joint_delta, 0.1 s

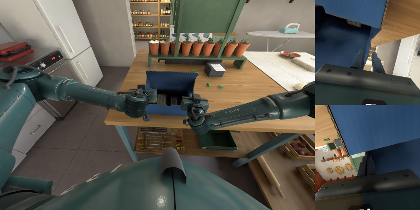R joints 91 30 -126 116 -11 -88 124, 549 -119 123, 99 -1 -11, 1 100 4, 2. L joints 87 35 -104 126 15 -89 103, 513 105 149, 90 3 -43, -5 100 -2, 27. Torso joints 422. Base. Head 6 46. Camera 109 9 471, 69 7 -72, 10 -99 0

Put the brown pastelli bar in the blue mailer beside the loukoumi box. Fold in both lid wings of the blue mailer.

R492526508505476533462498 L549551535547624512457504 B500500500
